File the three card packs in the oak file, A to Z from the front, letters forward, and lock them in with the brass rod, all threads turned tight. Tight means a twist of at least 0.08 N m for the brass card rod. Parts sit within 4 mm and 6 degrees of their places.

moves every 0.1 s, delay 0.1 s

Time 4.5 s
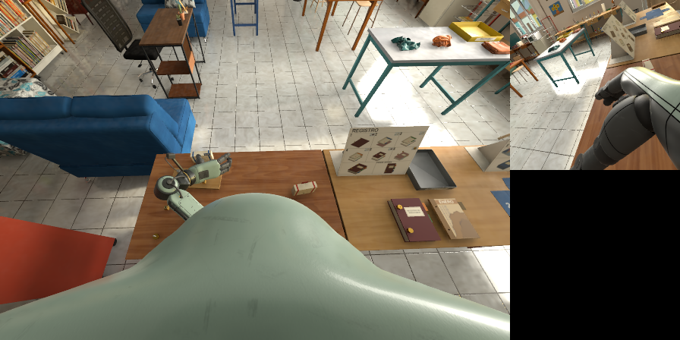C561 R451666359495554584600504503115t519487648i527625649m505626650r484626645e486664256

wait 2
Ri501500500m501500500r500488501
Ri502500500m502500500r500451492
Ri503500500m502500500r502431465
Rm502500500r503443438
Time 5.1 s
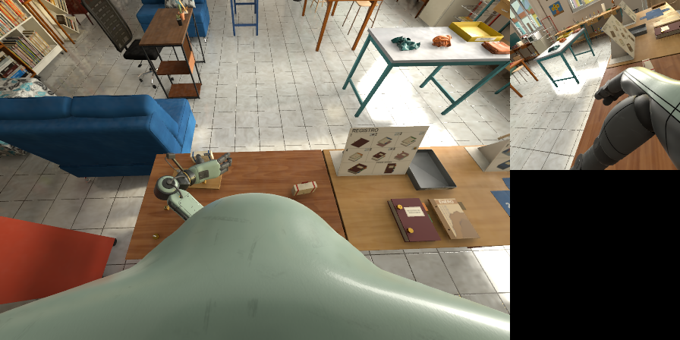C561 R451666359495554584600504503115t519487648i529625649m507626650r483574634e486664256

Rr504475447
Rr501495472
hold
Ri500499500
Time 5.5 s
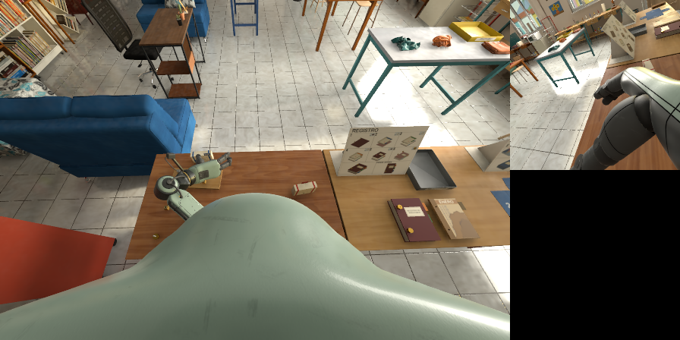C561 R451666359495554584600504503115t519487647i530625649m508626650r487548581e486664256

R496503508499492498500t500504501i500494501m500496500
R489507520496481495500t500507501i500491501m500493500
R486512526495473492500t500509501i500489500m500490500
R487516526495469491500t500510500i500490500m500490500
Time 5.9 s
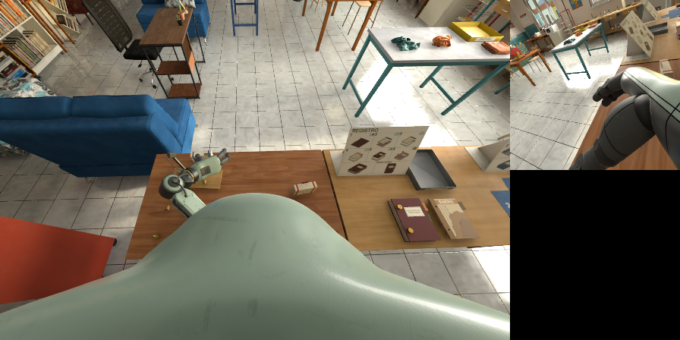C561 R446669366479559578596498527103t520494649i530614650m508618650r487548580e490664254

R488520524494468492500t500510500i500490500m500489500
R488522522494468492500t500510500i500490500m500489500
R488521521495470492500t500510500i500490500m500489500
R490521520496473492500t500511500i500496500m500490500
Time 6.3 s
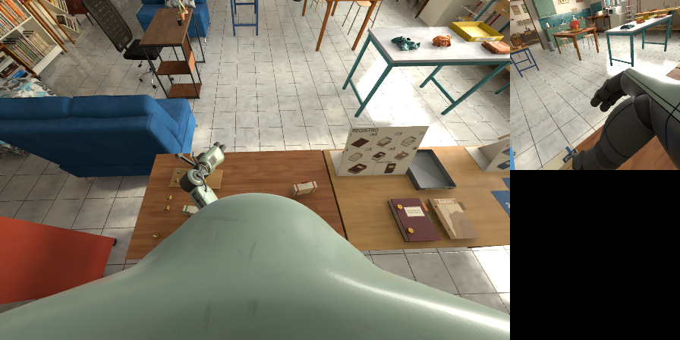C561 R440678374458569559576492564080t520505649i530603650m508606650r487548580e494665252

R491519518496475493500t500509500i500496500m500495500
R491518517496476494500t500503500i500496500m500495500
R491517517496478494500t500503500
R491518516496479494500t500507500i500497500m500495500r500500498
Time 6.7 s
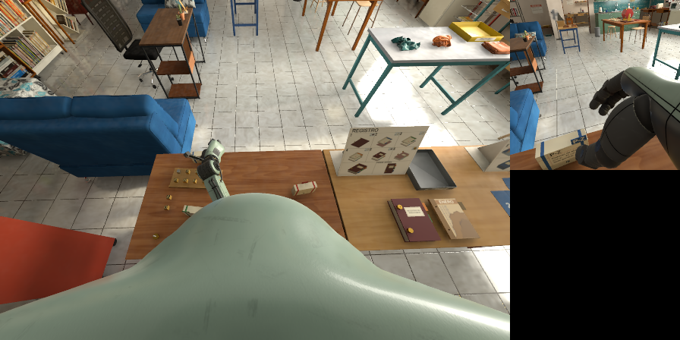C561 R435688382447578533543491590063t520515649i530596650m508597650r487548580e493664259

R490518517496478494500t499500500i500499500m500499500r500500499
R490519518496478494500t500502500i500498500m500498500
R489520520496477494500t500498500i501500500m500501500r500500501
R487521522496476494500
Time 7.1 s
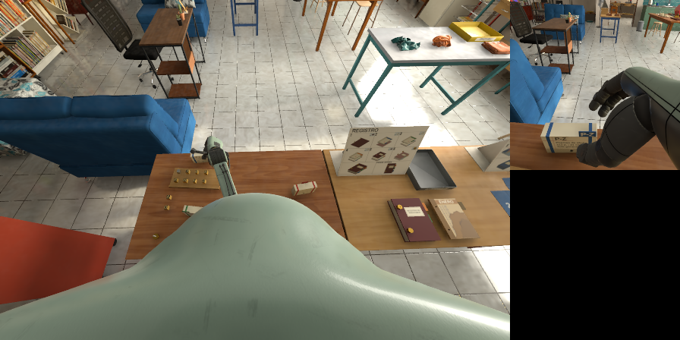C561 R431695388447584513514493599058t519518649i530595650m508594650r487548579e491662268

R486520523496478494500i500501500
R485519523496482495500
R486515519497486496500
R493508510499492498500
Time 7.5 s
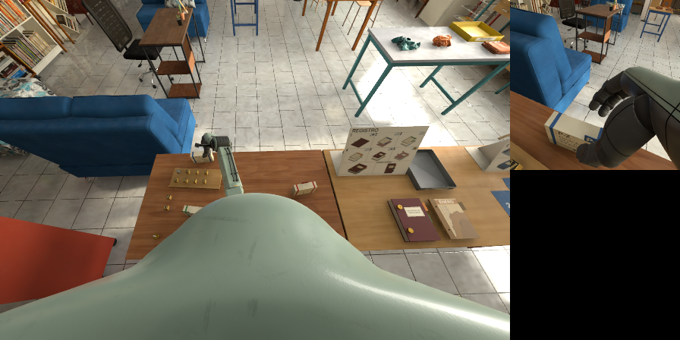C561 R424705397453588491481500598059t519517649i531595650m508595650r487548580e486653292

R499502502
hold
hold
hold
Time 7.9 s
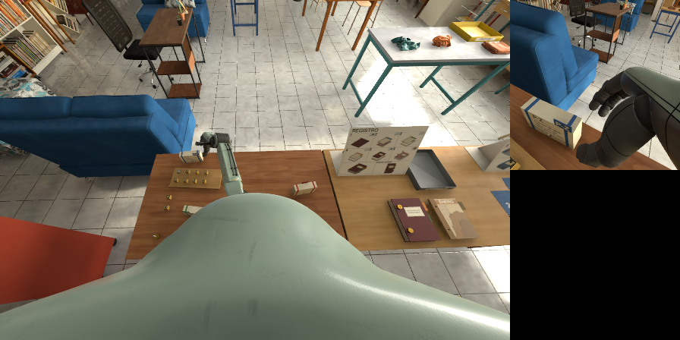C561 R423705398454588490479500598059t519517649i531595650m508595650r487548580e485652293

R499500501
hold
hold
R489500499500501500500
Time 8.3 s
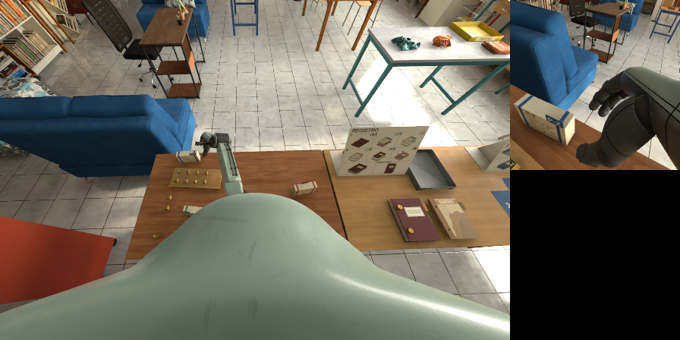C561 R423706398454588490479500598059t519517649i531595650m508595650r487548580e485652293

R473501499500503500500
R461501499500505500500
R456502498500507500500
R457502498501506500500
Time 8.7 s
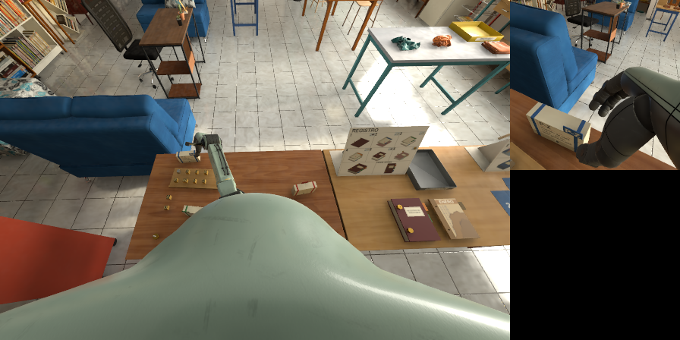C561 R408706398453588493486501599060t519517649i531595650m508595650r487548580e478650294

R462500498501505500500
R476500499
R491499500
hold
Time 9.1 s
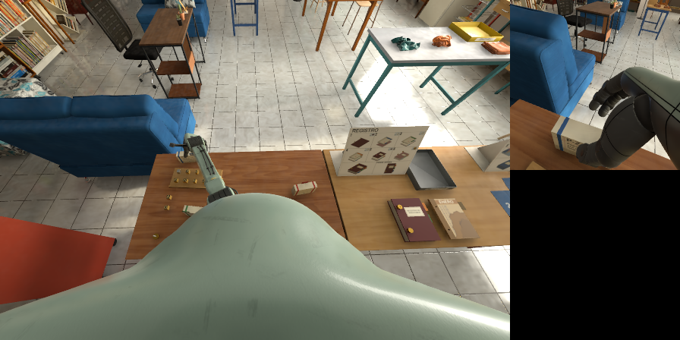C561 R397706398453588495490500600060t519517649i531595650m508595650r487548580e472647296

hold
hold
hold
R497510499t500503500i500497500m500497500
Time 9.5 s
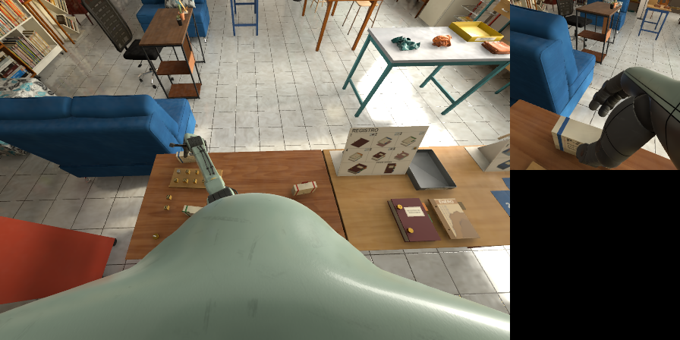C561 R397706398453588496490500600060t519517649i531595650m508595650r487548580e472647296

R495520499t500506500i500494500m500494500
R496522499t500509500i500491500m500491500
R498518500500501500500t500511500i500490500m500490500
R500511500t500511500i500489500m500489500
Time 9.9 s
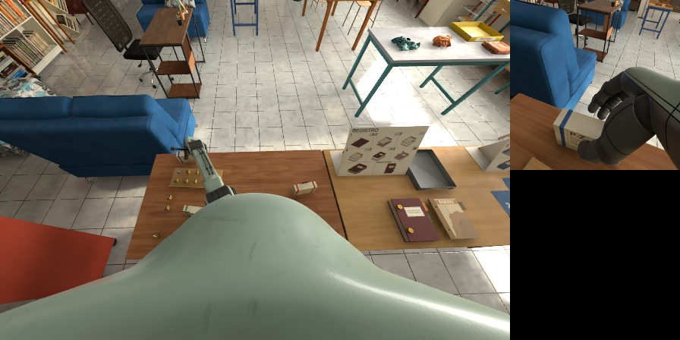C561 R395715397453588495491500600041t520526649i531586650m508586650r487548580e470645297

Rt500509500i500494500m500495500
R501500500t500499500i500499500m500501500
Rt501510497i499494498m500495498r500500498
Rt502521493i499488496m500488495r500500496
Rt503530490i498484495m499484494
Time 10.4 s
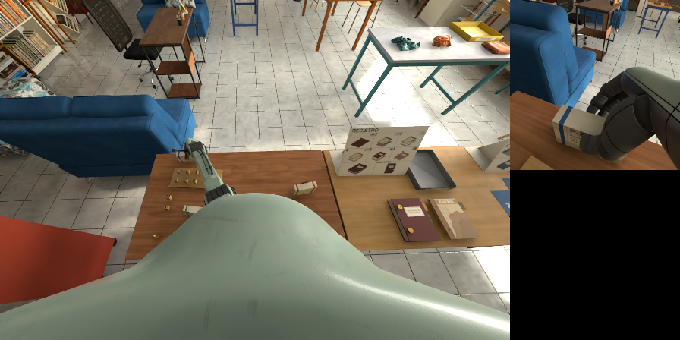C561 R395716397453588496491500600031t520531649i531581650m508582650r487548579e470645298

Rr500500496
Rt503530491i498484496m499485495r500500497
R500498500r500500497
R500496500t503530490r500501497
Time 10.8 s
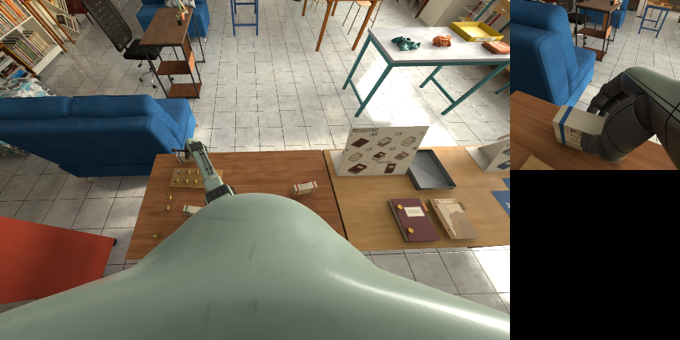C561 R395716397453588496491500600029t520532648i530580650m508580649r487548574e470645297

R500493500
R500487500t502527491i498486496m500487495r500501497
R500477500t502526492r500501497
R500466500t502525492i499487496m499488495
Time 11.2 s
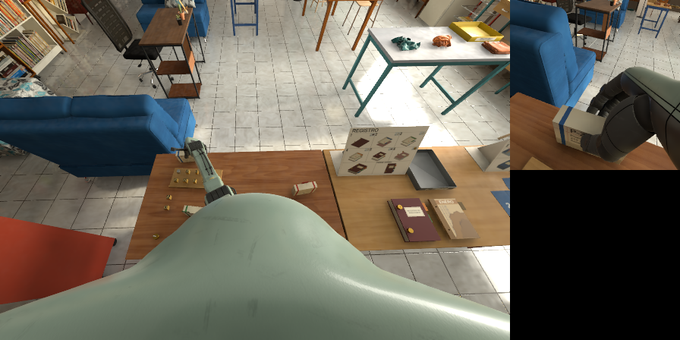C561 R396713397453588496491500600029t520532648i530580650m508581650r487549571e471646297

R500462500t502524493r500501498
R500462500m499488496r499502499
R500462500
R500465501
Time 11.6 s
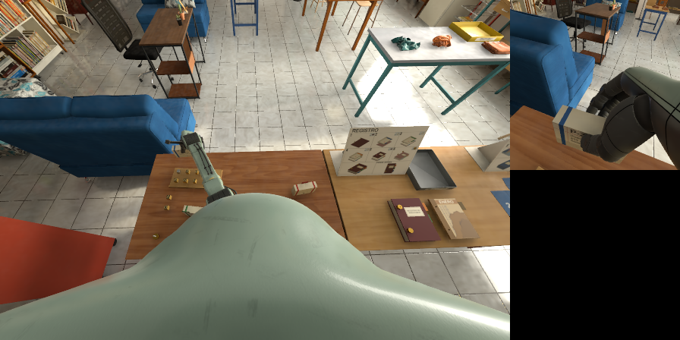C561 R395696397453588496491500600030t519531648i531580650m508581650r486551568e472647295

R500478501
R500492500
Rt503524493i498488497
hold
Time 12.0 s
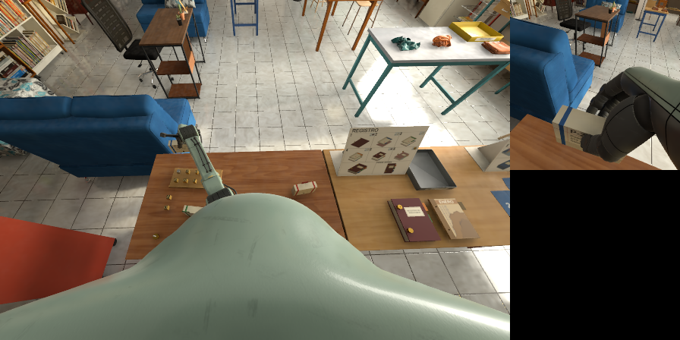C561 R395689397453588496491500600030t519531648i531580650m508581650r486552568e471647295

hold
B495500500
B485500500
R501498498 B474500500
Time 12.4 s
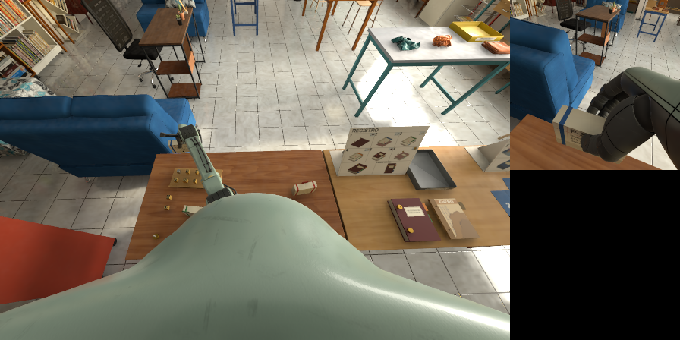C561 R395689397453588495491500600030t519532648i530580650m508581650r486552568e471647293

B465500500
B458500500
B451500500
B446500501
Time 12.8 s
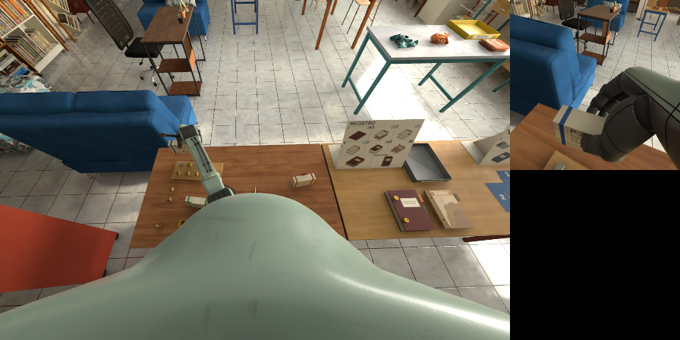C561 R395688397453588496491500600030t519532648i530580650m508581650r486552568e472647295

B443500501
B442500500
B443500500
B446500500
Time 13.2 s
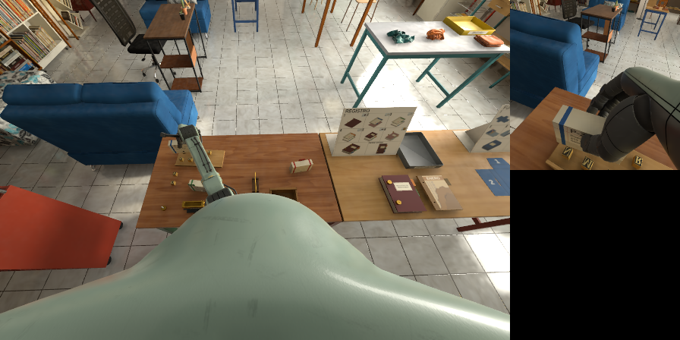C561 R395689397453588496491500600030t519532648i530580650m508581650r486552568e472647295

B452500501
B459500500
B466500500
B475500500
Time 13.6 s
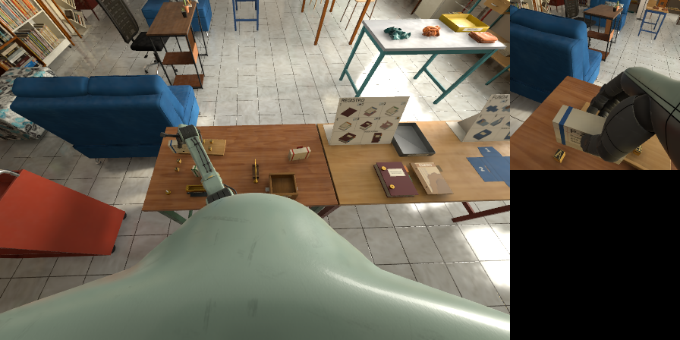C561 R395688397453588496491500600030t519531648i530580650m508581650r486552568e472647296

B486500500
hold
hold
hold
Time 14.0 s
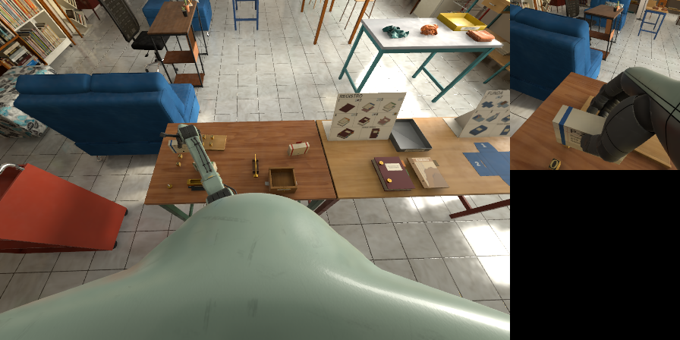C561 R395688397453588496491500600030t519531648i530580650m508581650r486552568e471647296

hold
hold
hold
hold
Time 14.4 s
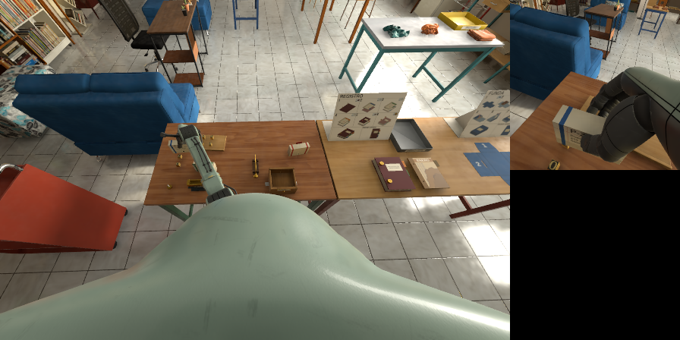C561 R395688397453588496491500600030t519531648i530580650m508581650r486552568e472647296

hold
R521499495
R543498489
R557499485
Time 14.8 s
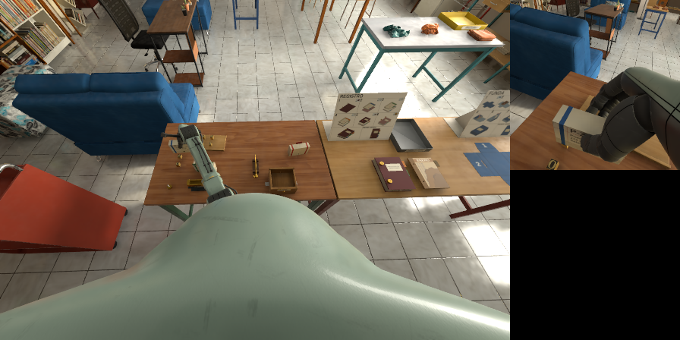C561 R399688396453588496491500600030t519532648i530580650m508581650r486552568e474649293

R562498485500501500500
R562499486
R561500486
R561500485499500500500
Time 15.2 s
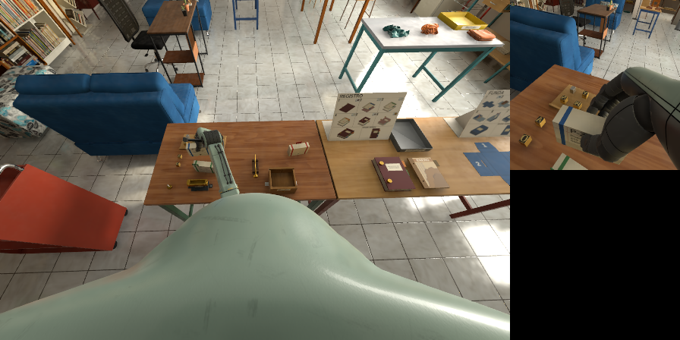C561 R428688390453588497492499600030t519531648i530580650m508581650r486552568e489658280

R562499484499501500500
R563498485
R562498485499501500500
R562499485
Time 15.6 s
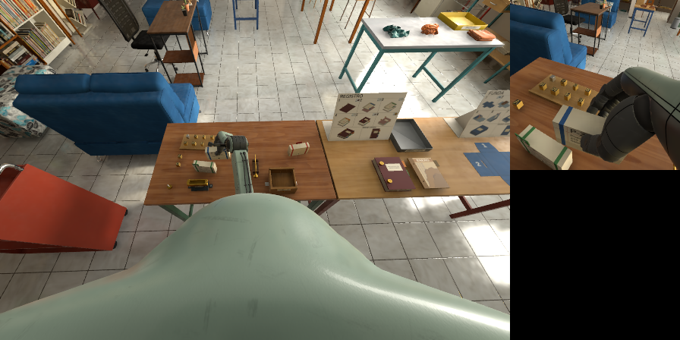C561 R455688384453588498494499600030t519531648i530580650m508581650r486552568e498662271

R562500485
R562499485
R562498485499501499500
R562499485
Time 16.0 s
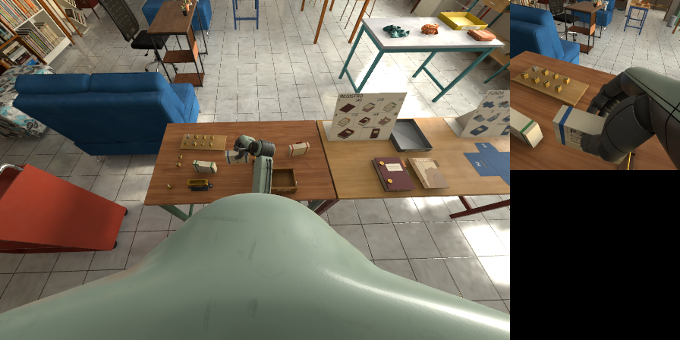C561 R482687377453588498495500600030t519531648i530580650m508581650r486552568e504663266

R562500485499501500500
R562499485
R562499485
R562499485
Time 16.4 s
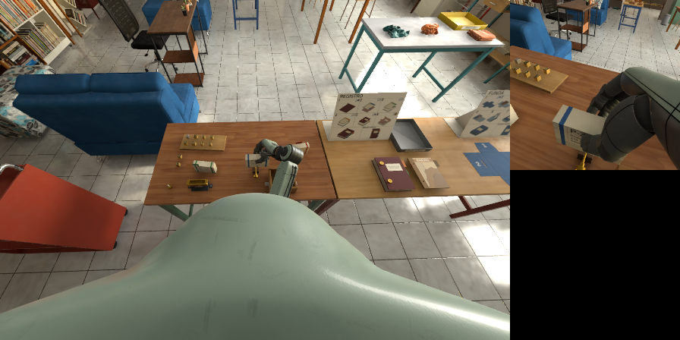C561 R506687372453588498496500600030t519531648i530580650m508581650r486552568e508663266

R561499486499501499500
R556499487
R547499489
R527499493
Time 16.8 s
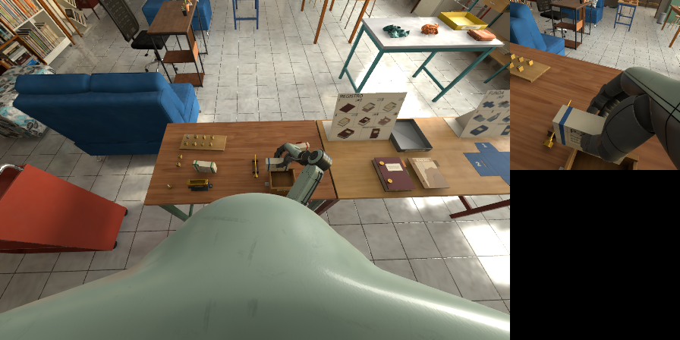C561 R535687365453588499498500600030t519531648i530580650m508581650r486552568e519660269

hold
hold
hold
R500499500
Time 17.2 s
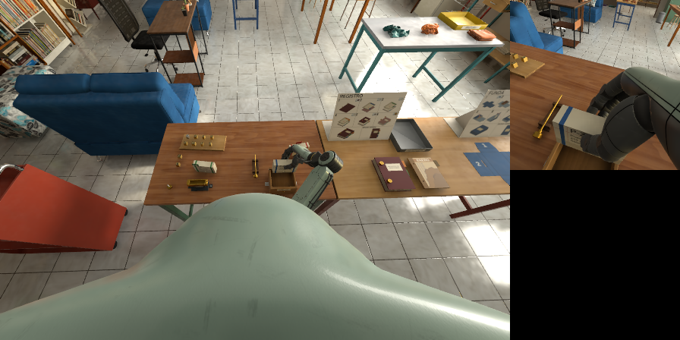C561 R539687364453588498497501600030t519531648i530580650m508581650r486552568e520660269

hold
R499506500501500497500
R495518499502500491500
R493522498502499490500
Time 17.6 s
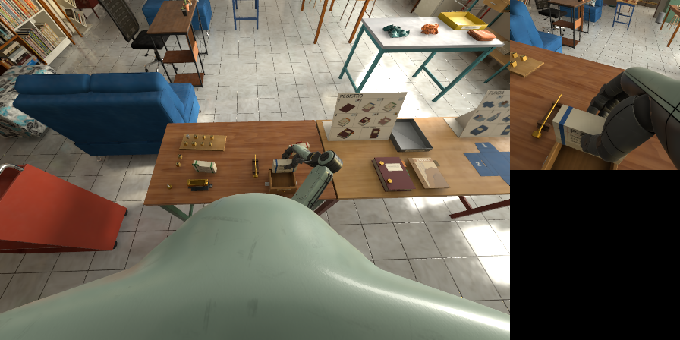C561 R539688364455589498497500600030t519531648i530580650m508581650r486552568e519660269

R495517499
R497512500
R497509500
R497508500
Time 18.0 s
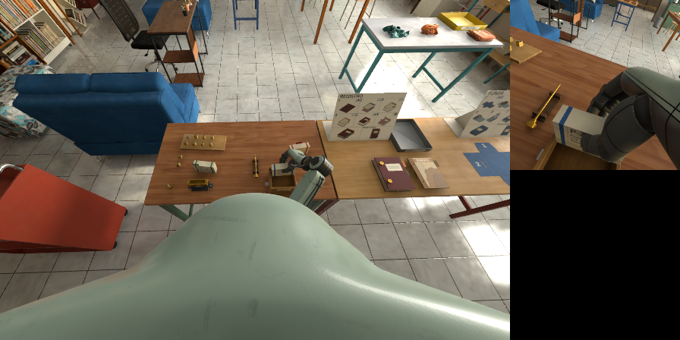C561 R537697364463593500496499600030t519531648i530580650m508581650r486552568e515662265

R499509499
R503511500501501503500
R507512501501501507500
R508513502500500508500
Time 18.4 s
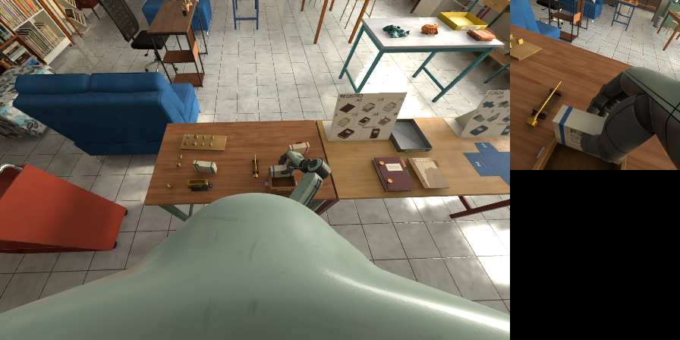C561 R538702364460592501497498600030t519531648i530580650m508581650r486552568e516662265

R506512504500500506500t502523493i499487496m500488495
R503509504500500503500
R500505502
R500502500t501525492i498487496m499488495
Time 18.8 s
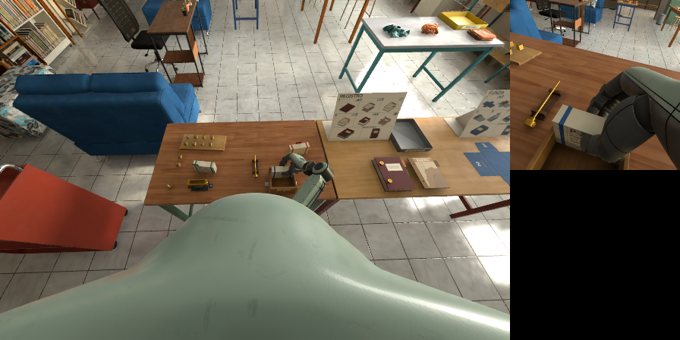C561 R539707365453588500497498600030t520531648i531580650m508580650r486552568e518661268

Rt502527492i498486496m499487495
Rt502528492
Rt502528491i499485496m500486495
hold
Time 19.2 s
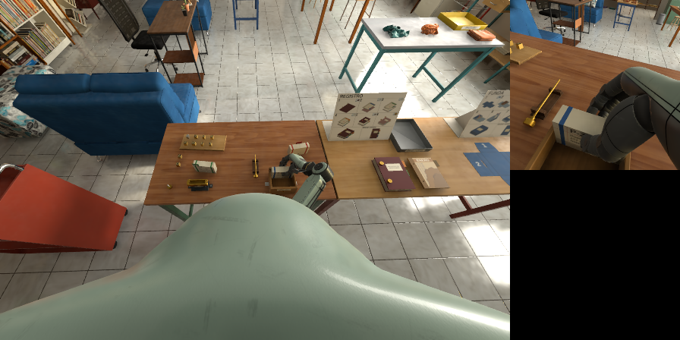C561 R539707365453588500497498600030t520531648i531580650m508580650r486552568e518661268

R500500500t501515496i499493498m500493497
R500499500t499500500i499500500m499500500
Rt500499500i499501500m499501500
hold
R500498500t500501500i500501500m500501500
R500498500t500500499
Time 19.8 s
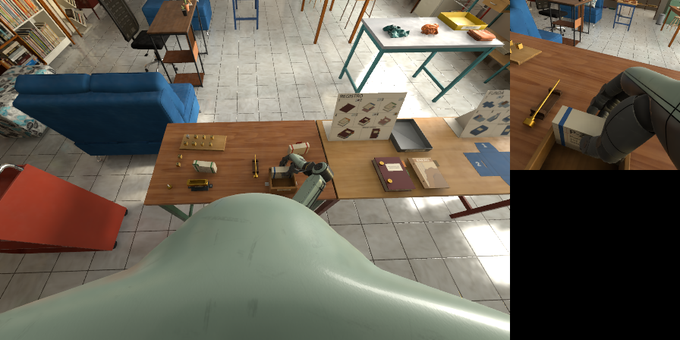C561 R539707365453588500497498600034t519529649i530582650m507582650r486552568e518661267

R500496500t500496500i500505500m500505500r500500501
R500493500t500492500i500508500m500508500r500498505
R500488500t500490500i500510500m500510500r501497508
R500484500t500491500i500509500m501509500r501497508
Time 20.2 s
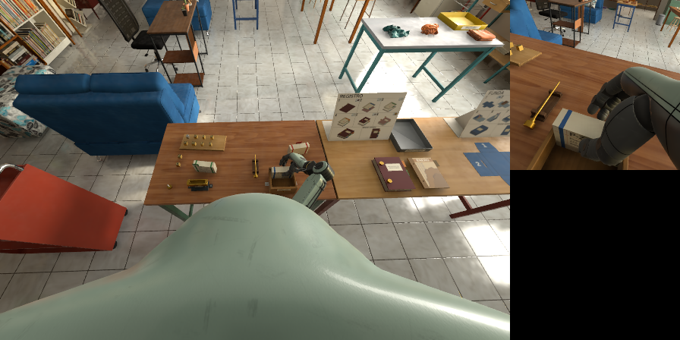C561 R539704365453588500497498600050t519521649i530590650m508590650r486550573e518661268

R489485501499500498500t500495500r500499506
R469492504499501494500
R453498505499501491500r500500502
R447498505500501488500
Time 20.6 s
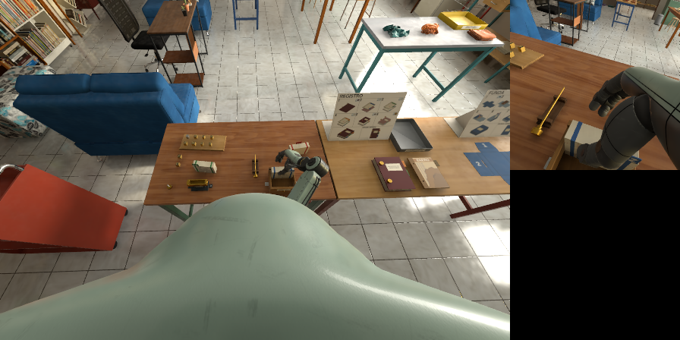C561 R527700367460592499498500600060t519516648i530595650m508596650r486549579e511663264

R447498506500501487500
R451498505500501487500
R455499505500502488500
R457499505500502488500
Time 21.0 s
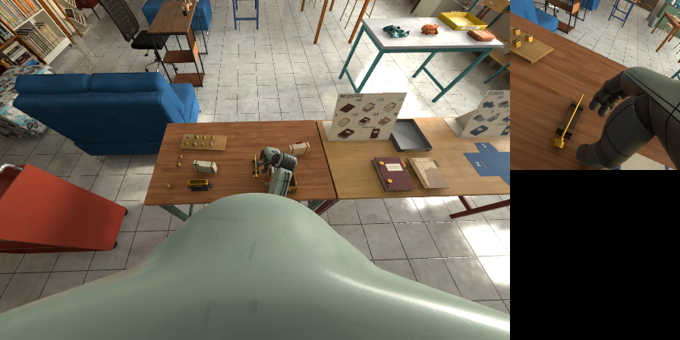C561 R506699369480598500501500600060t519516648i530595650m508596650r487548579e503664258

R457499505499501487500
R457499505499501487500
R458500505500501487500
R458500505500501487500
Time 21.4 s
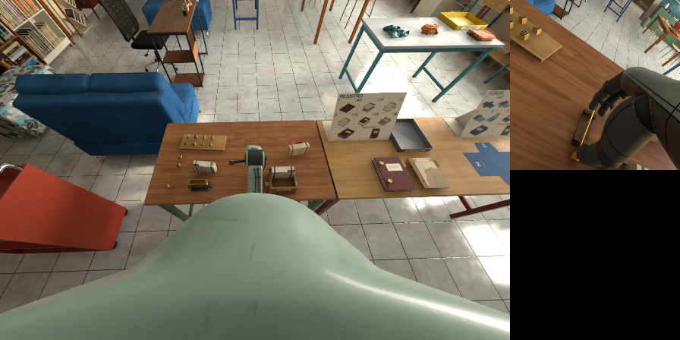C561 R491699371498600499503501600060t519516648i530595650m508596650r487548579e500664258

R457500505499501487500
R455501505499501486500
R453502506499502485500
R449502506499502485500
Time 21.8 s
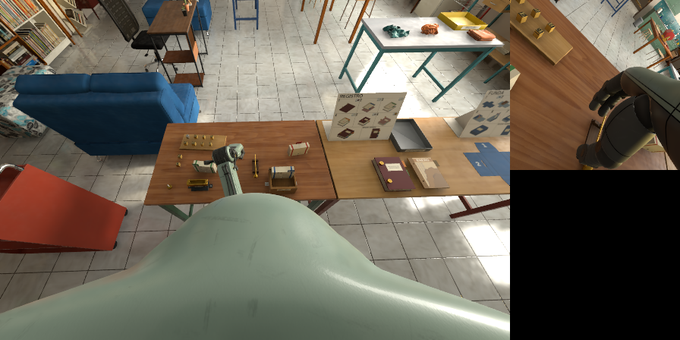C561 R469700373523597497506501600060t519516648i530595650m508596650r487548579e491662267

R445503506499501484500
R448504506499501485500
R453504506499501488500
R456504505499501489500
